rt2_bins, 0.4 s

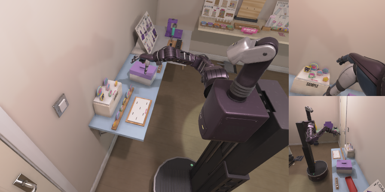R 434 -365 379, 45 11 -88, 82 -45 37, 81, tips 13 -11 103, 20 89 104, 5 90 105, -8 34 56, -18 33 50. Base. Camera 357 442 1019, 3 -67 -74, -100 -9 4

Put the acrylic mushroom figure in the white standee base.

0 97 112 79 69 147 153 0 128 128 128 128 128 128 128 128 128 128 128 128 128 128 128 128 128 128
